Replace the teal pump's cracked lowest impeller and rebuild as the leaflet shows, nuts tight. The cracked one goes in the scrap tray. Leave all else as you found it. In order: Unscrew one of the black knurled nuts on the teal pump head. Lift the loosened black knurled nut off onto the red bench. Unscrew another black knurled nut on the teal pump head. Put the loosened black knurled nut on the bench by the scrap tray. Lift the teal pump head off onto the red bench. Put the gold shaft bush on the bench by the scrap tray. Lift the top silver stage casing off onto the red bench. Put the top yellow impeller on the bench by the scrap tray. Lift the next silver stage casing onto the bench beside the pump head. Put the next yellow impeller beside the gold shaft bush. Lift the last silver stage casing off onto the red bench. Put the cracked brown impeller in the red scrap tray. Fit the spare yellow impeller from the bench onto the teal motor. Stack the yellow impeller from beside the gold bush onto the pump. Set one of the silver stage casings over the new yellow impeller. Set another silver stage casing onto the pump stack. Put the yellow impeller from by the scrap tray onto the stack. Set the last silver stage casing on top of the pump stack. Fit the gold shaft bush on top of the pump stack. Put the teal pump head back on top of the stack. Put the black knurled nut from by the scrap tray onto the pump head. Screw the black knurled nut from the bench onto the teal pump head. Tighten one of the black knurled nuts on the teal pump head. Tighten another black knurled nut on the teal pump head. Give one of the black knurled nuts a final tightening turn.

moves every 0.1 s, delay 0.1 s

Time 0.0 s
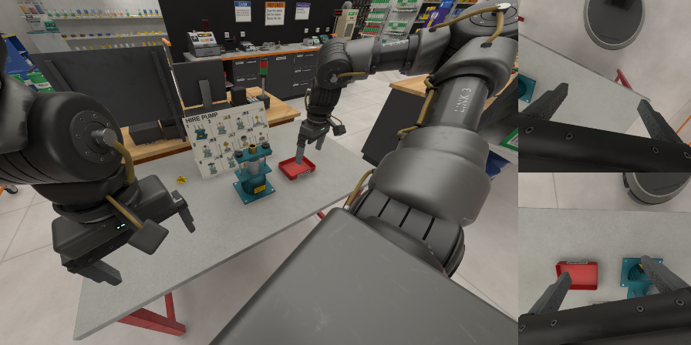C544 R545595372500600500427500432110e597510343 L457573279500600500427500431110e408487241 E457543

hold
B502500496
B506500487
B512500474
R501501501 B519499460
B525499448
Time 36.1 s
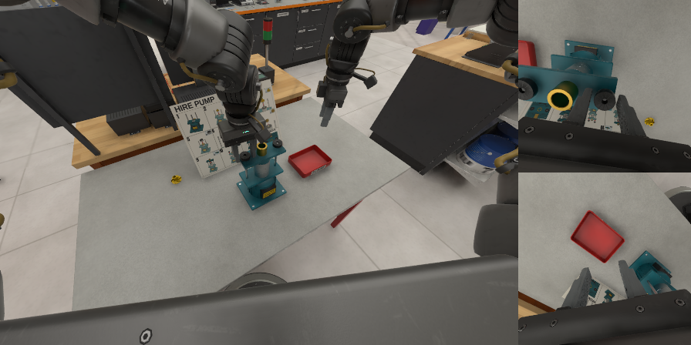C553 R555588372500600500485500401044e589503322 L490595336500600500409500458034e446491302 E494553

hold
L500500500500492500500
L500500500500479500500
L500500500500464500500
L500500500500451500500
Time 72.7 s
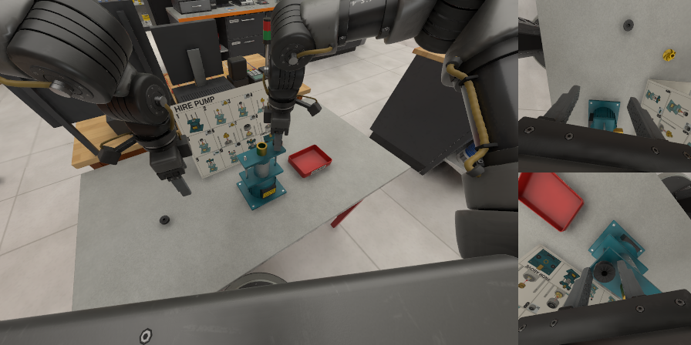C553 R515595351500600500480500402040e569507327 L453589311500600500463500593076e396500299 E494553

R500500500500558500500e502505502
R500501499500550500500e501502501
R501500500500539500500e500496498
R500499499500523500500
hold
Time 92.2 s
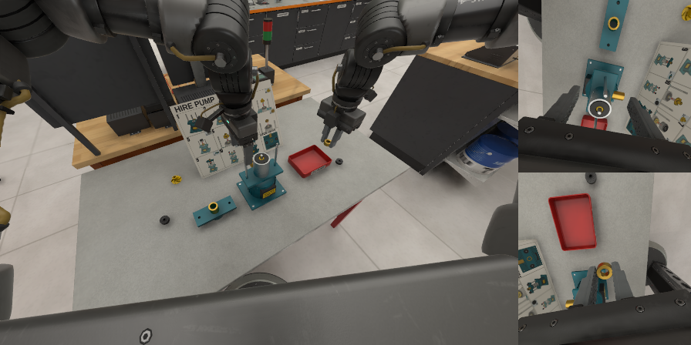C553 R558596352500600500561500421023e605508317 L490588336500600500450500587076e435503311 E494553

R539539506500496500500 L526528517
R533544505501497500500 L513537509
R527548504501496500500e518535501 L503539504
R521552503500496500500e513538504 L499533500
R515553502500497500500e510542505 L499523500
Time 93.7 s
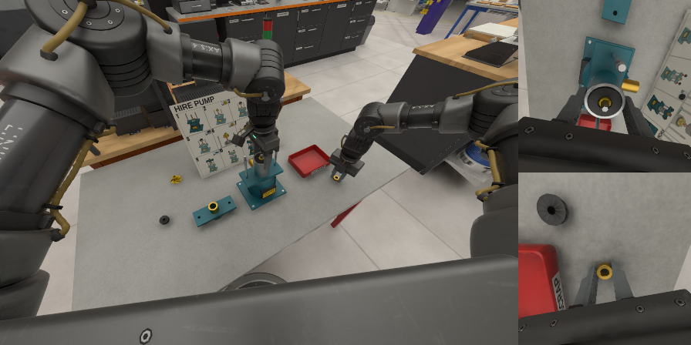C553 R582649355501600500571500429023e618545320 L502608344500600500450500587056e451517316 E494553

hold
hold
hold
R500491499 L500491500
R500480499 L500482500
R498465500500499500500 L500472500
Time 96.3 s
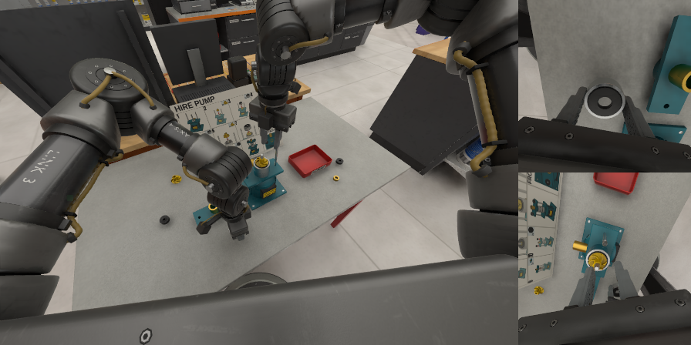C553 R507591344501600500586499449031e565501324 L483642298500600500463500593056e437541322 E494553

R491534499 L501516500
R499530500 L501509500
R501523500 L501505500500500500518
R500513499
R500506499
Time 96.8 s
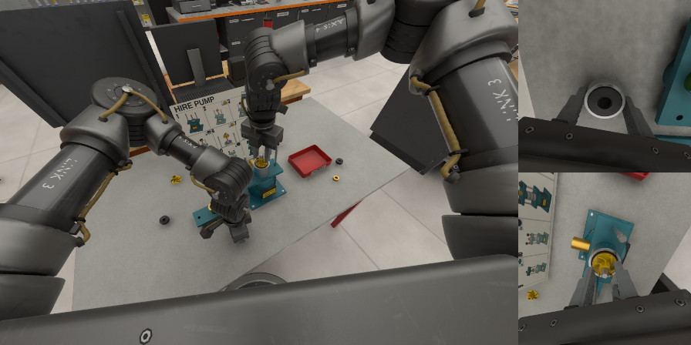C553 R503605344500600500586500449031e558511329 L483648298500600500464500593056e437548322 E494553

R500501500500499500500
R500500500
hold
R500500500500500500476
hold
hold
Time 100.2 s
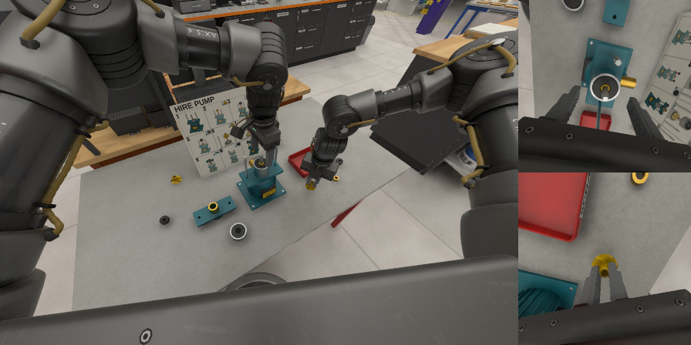C553 R551638340500600500587499450014e600535329 L502603344500600499450500587074e451515315 E494553

R500516500501500500500 L500522499
R500509500 L500512500
R499505499 L499506499
hold
L500500500
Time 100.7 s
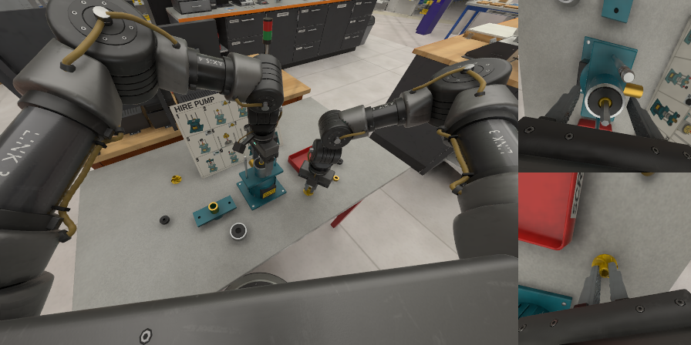C553 R551647340500600500587500450014e600543330 L502614344500600500450500587074e451521317 E494553

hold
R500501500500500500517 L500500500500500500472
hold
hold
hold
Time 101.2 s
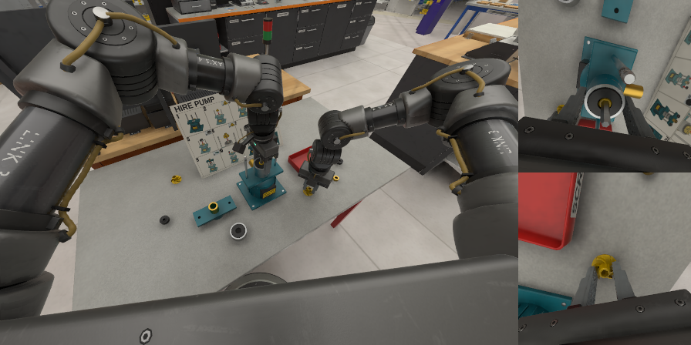C553 R551647340500600500587500450031e600543330 L502614343500600500450500587057e451521317 E494553

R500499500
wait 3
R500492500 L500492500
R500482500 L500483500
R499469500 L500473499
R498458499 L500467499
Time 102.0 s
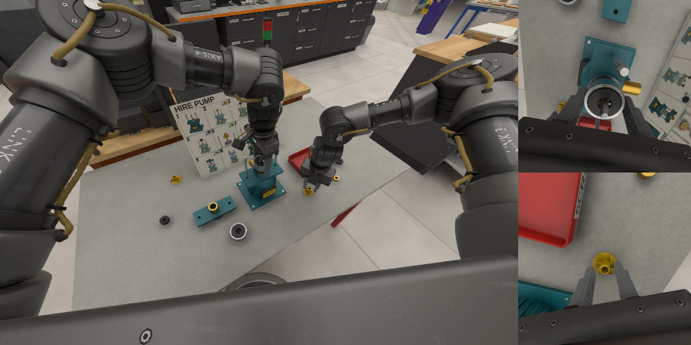C553 R551643340500600500587500450031e600541329 L502610343500600500450500587056e451519316 E494553

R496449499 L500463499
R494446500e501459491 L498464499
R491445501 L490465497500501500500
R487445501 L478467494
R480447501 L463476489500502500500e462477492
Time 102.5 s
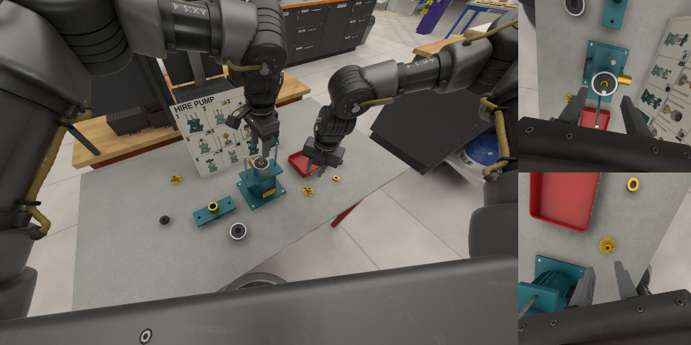C553 R548617340500600501587500450031e601523326 L500592343500600500451500587047e448508312 E494553

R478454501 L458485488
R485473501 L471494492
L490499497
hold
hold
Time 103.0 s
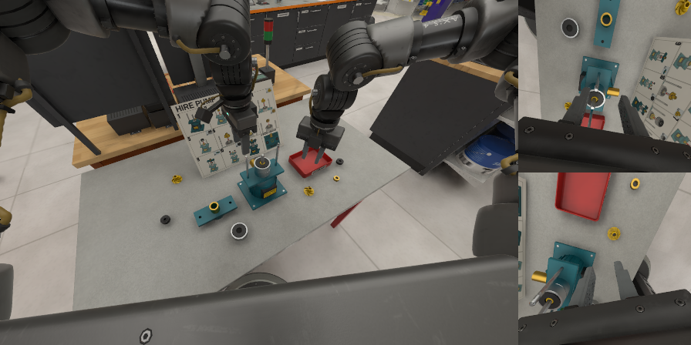C553 R542602341501600501587500450031e597512324 L488586339500600500452500588046e435502310 E494553

R504497507 L507502502500500500528
R506492515 L512504504
R512487527 L524510507500499500500
R519484537e501488494 L534515510
R523482544e496483493 L534520509500499501500
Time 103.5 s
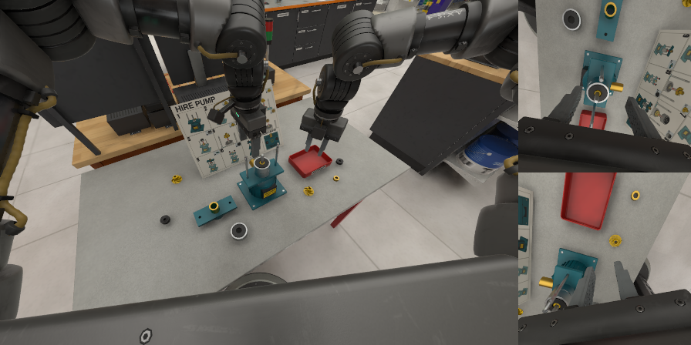C553 R545598349501600500587500450031e598511323 L495589341500600500451500587074e441504311 E494553

R522481544500500501500e492486496 L526524507500499500500
R517483537 L512530503
R513486531 L502534502
R509491522 L499535501
R508494515 L500532500
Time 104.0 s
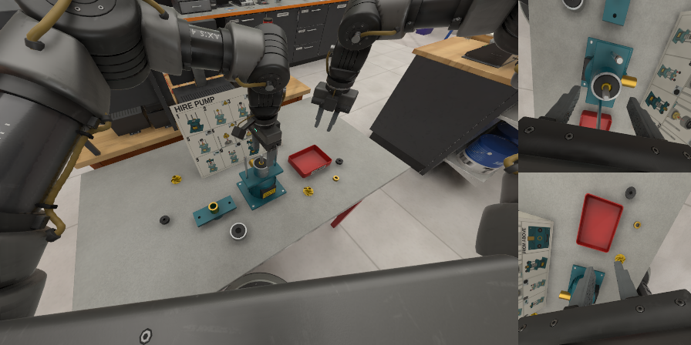C553 R555590367499600500587500450031e595506321 L503603344500600500450500587074e452514314 E494553

L501526499
R502498502 L500518499
L500510500
L499505500
hold
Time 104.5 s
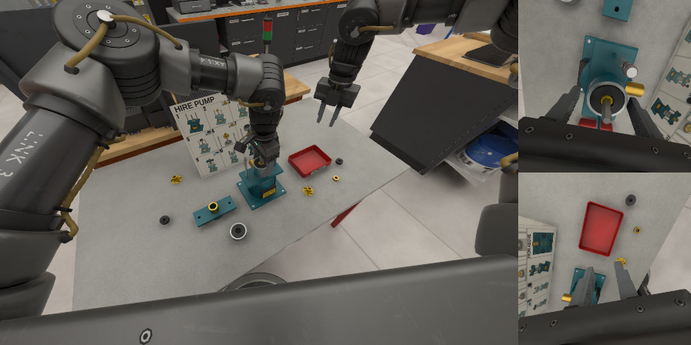C553 R556589370500600500587500450031e593506322 L503614344500600500450500587074e452522317 E494553

hold
hold
L500499500500500500472
hold
hold
hold
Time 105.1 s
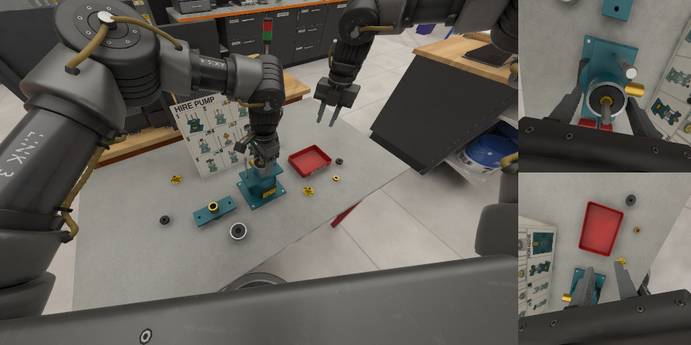C553 R556589370500600500587500450031e593506322 L503614344500600500450500587061e452522317 E494553

hold
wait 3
L500492499e501491497
L500483499
L500473500
R499499499 L500468500
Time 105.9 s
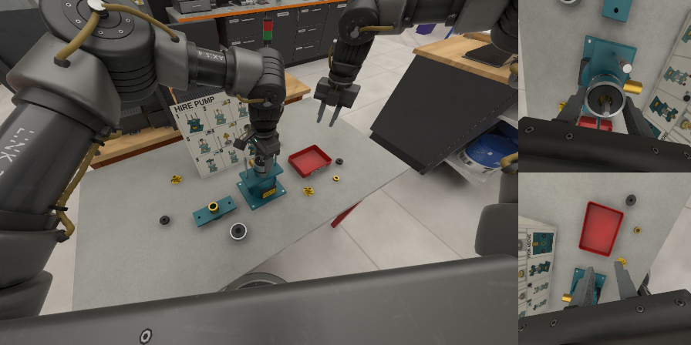C553 R556589370500600500587500450031e593506321 L503610344500600500450500587056e452519316 E494553

R494496497 L500464500
R486492493 L498464499
R473491487 L489464496
R461494481 L478467493500501500500
R452497476 L463475489e463477493
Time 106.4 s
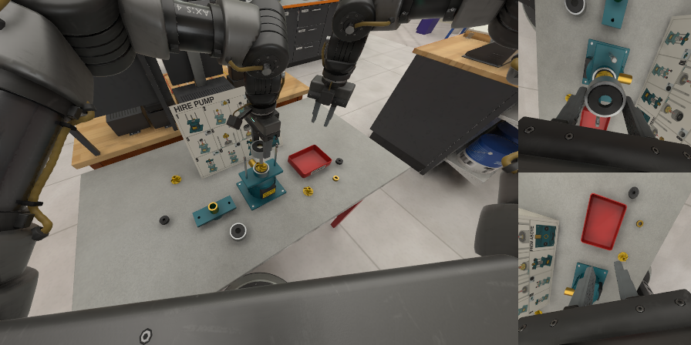C553 R548587367499600500587501450031e590504321 L500592343500600500450500587056e449509312 E494553

R448500474 L451485486500502500500
R447502474e470496504 L444494484
R447504474 L444501484499502500500
R448505474 L446505484499502501500
R450508474 L447508484499503501500e449501490
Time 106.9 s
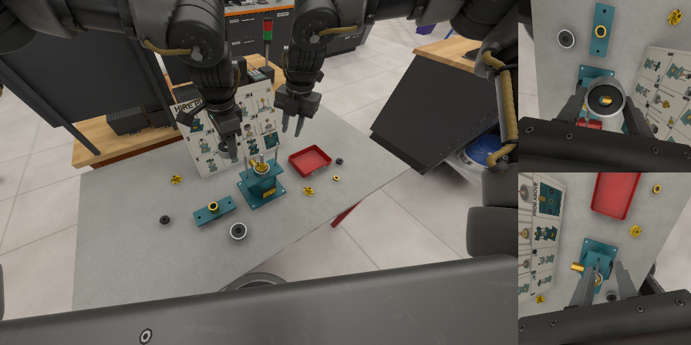C553 R523587354500600500587500450031e577502324 L476587336500600500453500588056e425501309 E494553

R453513476 L447513484e449504489
R459518480 L448518484500502500500e450508488
R472526486 L449524485500503500500
R486532493 L453528486
R496536498 L458534488499502501500
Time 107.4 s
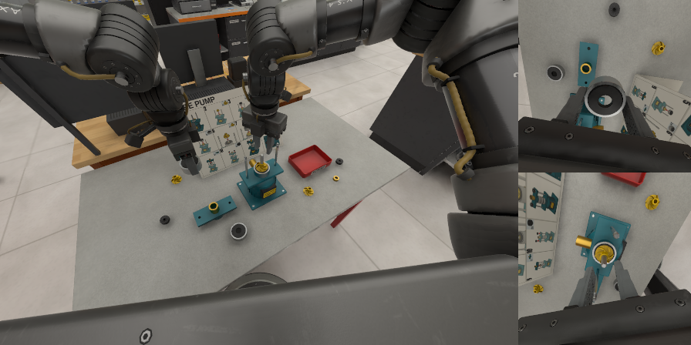C553 R503596344500600500587500450031e561507327 L450596328500600500458500591056e400505304 E494553

R500536500 L463540489500502501500
R501530500 L469546490500503500500e474530498
R500521500 L474549492500503500500
R500512499 L480552494
R500506499500500500476 L485554495500502500500
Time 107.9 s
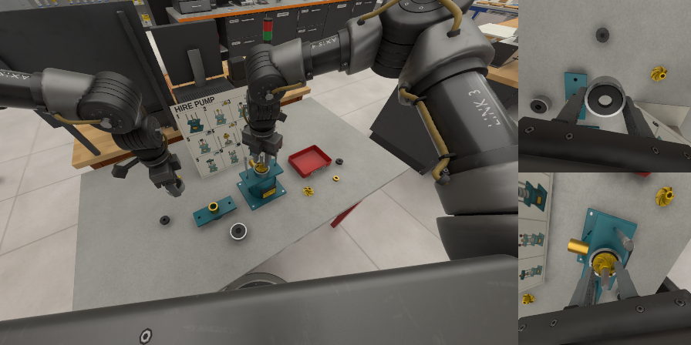C553 R503611344500600500587500450031e559518331 L433619323500600500461500592056e384519302 E494553

L491551497
L495548498e499535507
L498541499501501500500e503527507
L500533500
L500523500
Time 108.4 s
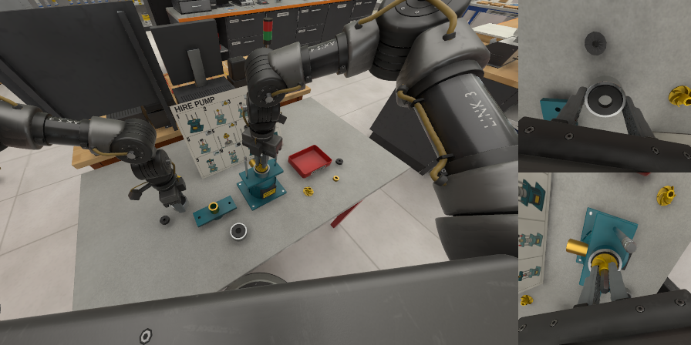C553 R503612344500600500587500450014e558519332 L429643322500600500464500593056e382538305 E494553

L500515500
R500500500 L500508500
L500505499500500500518
hold
L500501500
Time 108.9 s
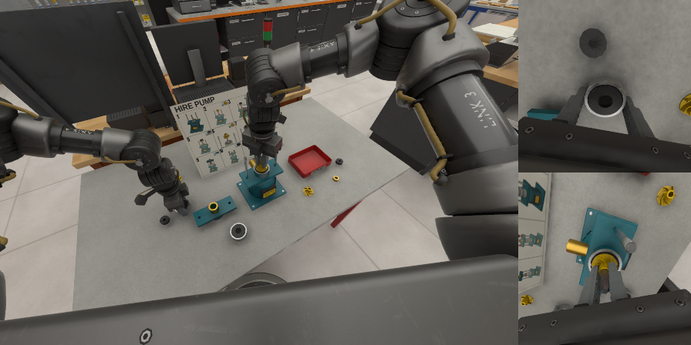C553 R502612344500600500587500450014e558519332 L429649322500600500464500593056e382544306 E494553

hold
hold
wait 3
R500492500 L500491500
R500483500 L500480500
R500474500e502480492 L501465500
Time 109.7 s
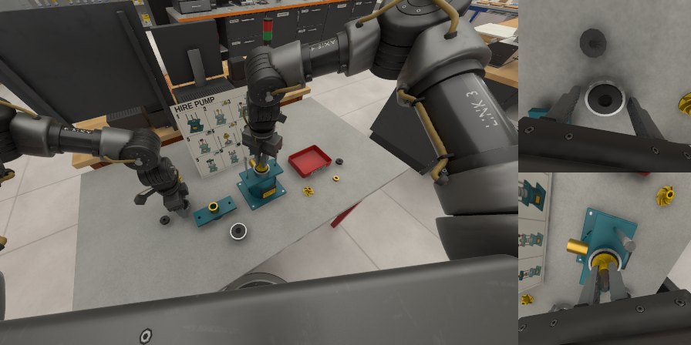C553 R503610343500600500587500450014e558518331 L429647322500600500464500593074e382543306 E494553

R500470500 L502454499500499500500
R500468500 L506445501500498500500e500459492
R502467500 L509443503e506456493
R508466501 L515443505499498500500e513457495
R517467501 L521444506499498500500
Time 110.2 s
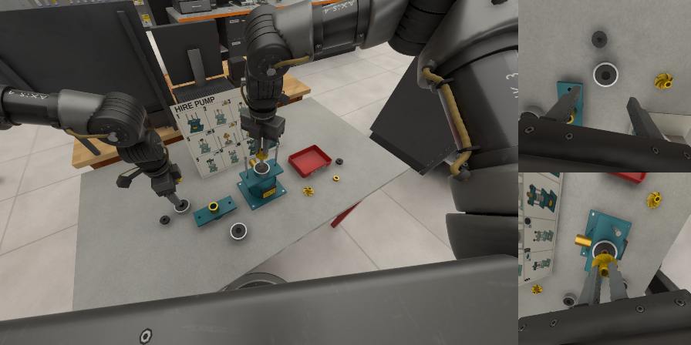C553 R503595344500600500587500450014e560508327 L432622323500600501462499592074e382526303 E494553

R533474501 L528448508500498500500
R548484502e541480486 L535452510500498500500
R557494503e548485486 L542458512499497501500
R560501503e550494488 L548464513499497500500
R559509502e550505492 L552471514500497500500
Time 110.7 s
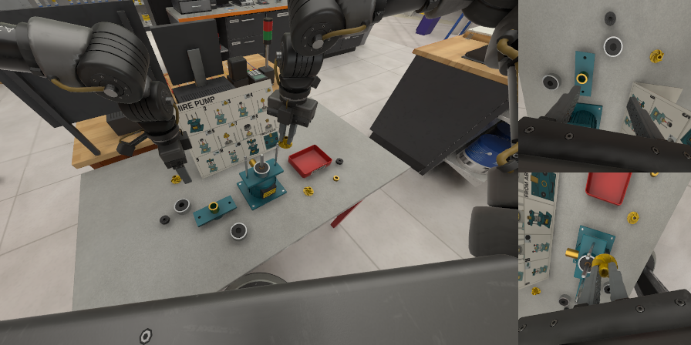C553 R523586345500600500587500450014e576498322 L448598328499600500457500591074e394508303 E494553

R557515503e548509492 L553477516500497500500
R553522502 L555484516500498500500
R550528502 L556489517500498500500
R545535502e538529499 L557493517500498500500e557498509
R541541502e533532501 L558497517500497500500e558501506
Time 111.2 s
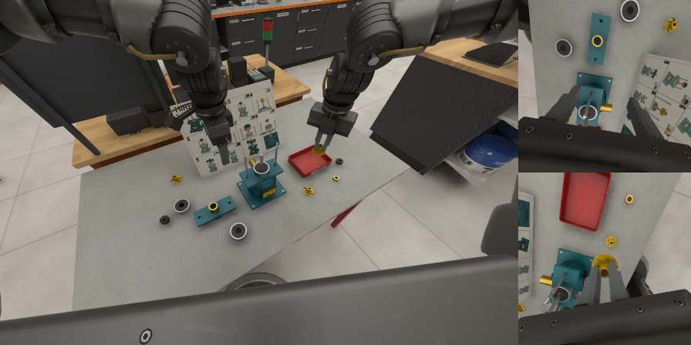C553 R550596346500600500587500450014e600504318 L476588336499600499453500588074e420502309 E494553

R533547501e525533503 L556503516e557506505
R527551501e518533504 L553511515501498499500e555513505
R519553501e512537507 L539522512
R514555501e509540508 L524532508501499499500
R508554500 L510541504
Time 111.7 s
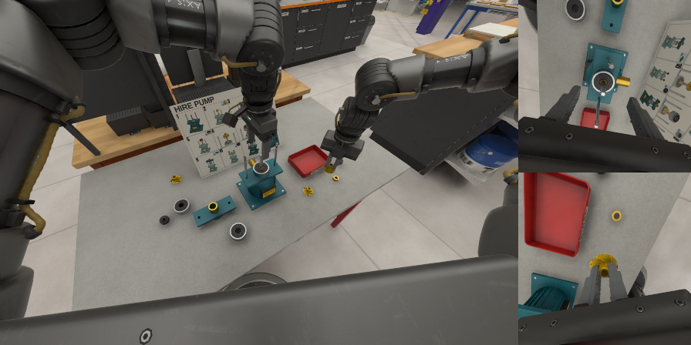C553 R565621346500600499587500450014e611521320 L500593343499600499451500587074e447507312 E494553

R505551501e502540508 L502546502
R502544500e502538506 L500546500
R501535500e501531504 L499541499
R500525499 L500531499
R500516499 L499522499
